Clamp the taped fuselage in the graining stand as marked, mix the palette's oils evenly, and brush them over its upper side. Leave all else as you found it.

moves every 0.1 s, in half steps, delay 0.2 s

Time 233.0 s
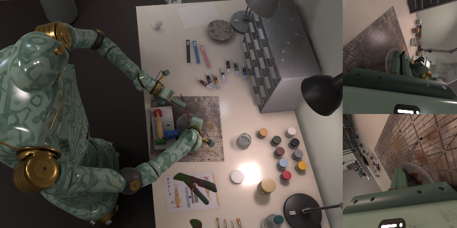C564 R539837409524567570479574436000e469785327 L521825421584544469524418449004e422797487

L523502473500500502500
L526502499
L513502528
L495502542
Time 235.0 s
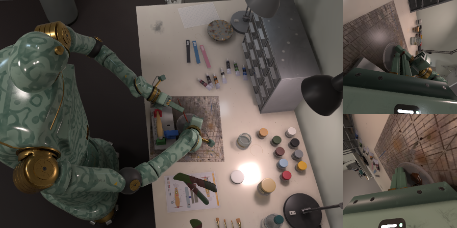C564 R539837409524567570479574437000e469785328 L521825415585545473527418449004e422801480

L489502540
L479502527
L480500496e490500504
L491502470e506510484
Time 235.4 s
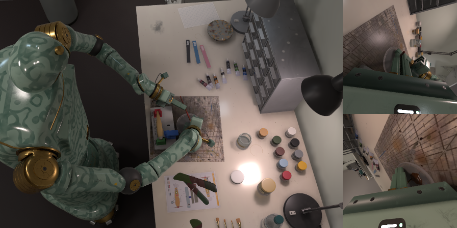C564 R539837409524567570479574436000e469785328 L522825419585544472526418450004e422799483

L511502464
L525502475
L522502503
L511502530
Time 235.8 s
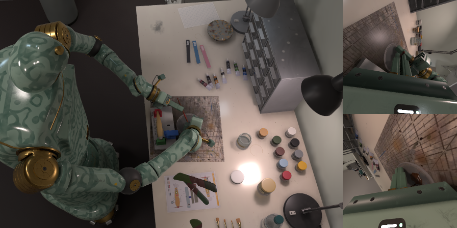C564 R539837409524567570479574437000e469785328 L520825416585544473526418449004e421801481

L493502542
L479502535
L478500505
L487500476
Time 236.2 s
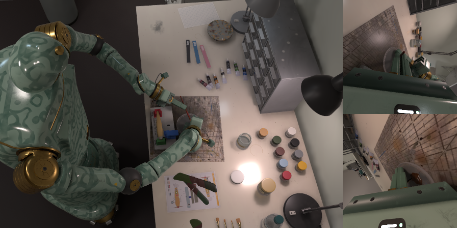C564 R539837409524567570479574437000e469785327 L522825420585544472526418450004e422799484

L505502460e517514474
L523502465e529510471
L526502493e522500489
L516502520e508488512
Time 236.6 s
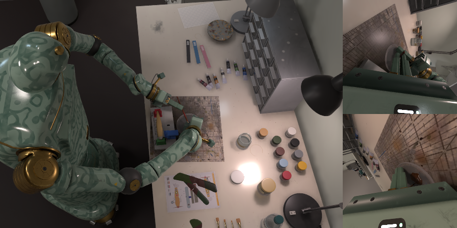C564 R539837409524567570479574437000e469785328 L519825417585545473527418449004e421800482

L499502536
L485502536
L478502511
L484502480
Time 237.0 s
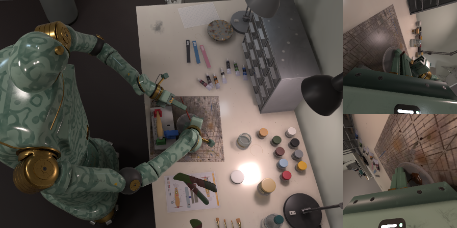C564 R539837409524567570479574436000e469785328 L522825419585544472526418449004e423799483

L501502460
L519502458
L526502481
L520502512
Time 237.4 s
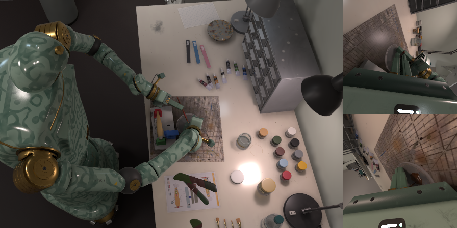C564 R539837409524567570479574436000e469785328 L519825417585544473527418449004e420801482

L497502534e495484528
L477502539e479484537
L474502521
L484502502
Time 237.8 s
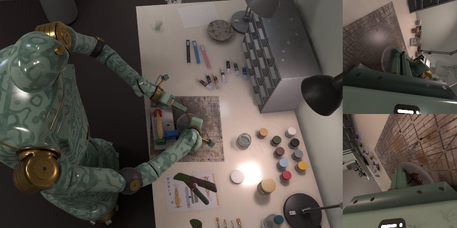C564 R539837409524567570479574437000e469785328 L522825417585544472526418450004e423800482

L494502496
hold
hold
L494502490500506502500
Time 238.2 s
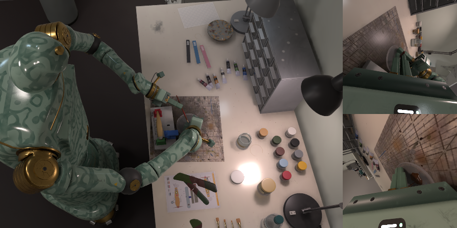C564 R539837409524567570479574437000e469785328 L518825419586544473526418449004e419799484

L492502480502512502500
L518502484502514502500
L544502493500516502500
L540502515500516500500
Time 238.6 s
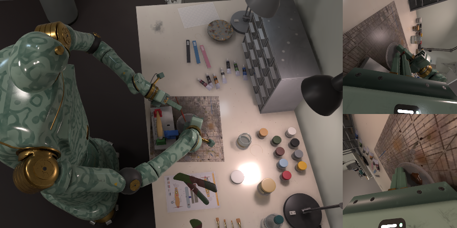C564 R539837409524567570479574436000e469785328 L518825417584544469524418448004e419799485

L519502532502514500500
L489502528502514500500
L470502513502512502500
L484502488502508502500
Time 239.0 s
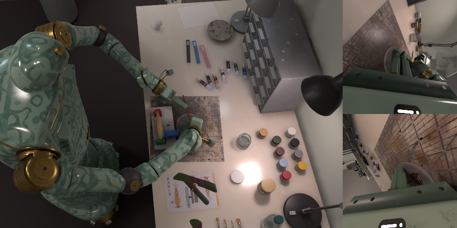C564 R539837409524567570479574436000e469785327 L523825420580544459517418446004e426792490

L507502472
L532502481e534498485
L540502503e534488495
L519502522e510486510
